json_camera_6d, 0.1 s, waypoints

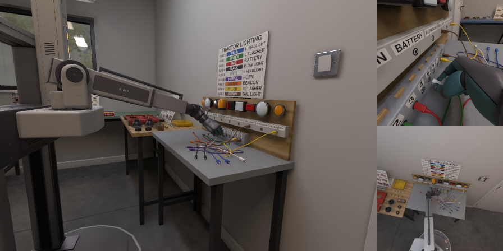R 208 58 1187, 56 73 39, 42 15 -89, 0, tips 18 40 122, 16 62 122, 7 33 71, -8 29 64, -17 31 57. Base. Camera 1074, 2 -99 -17
{"arm": {"position": [0.208, 0.058, 1.187], "rotation": [0.709, -0.669, 0.222, 0.425, 0.153, -0.892], "gripper": 0.000, "thumb": [0.018, 0.040, 0.122], "index": [0.016, 0.062, 0.122], "middle": [0.007, 0.033, 0.071], "ring": [-0.008, 0.029, 0.064], "little": [-0.017, 0.031, 0.057]}, "base": [0.000, 0.000, 0.000]}

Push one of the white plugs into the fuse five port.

{"arm": {"position": [0.212, 0.057, 1.188], "rotation": [0.719, -0.658, 0.225, 0.420, 0.153, -0.894], "gripper": 0.000, "thumb": [0.020, 0.057, 0.114], "index": [0.019, 0.044, 0.117], "middle": [0.007, 0.033, 0.071], "ring": [-0.008, 0.029, 0.063], "little": [-0.016, 0.031, 0.058]}, "base": [0.000, 0.000, 0.000]}
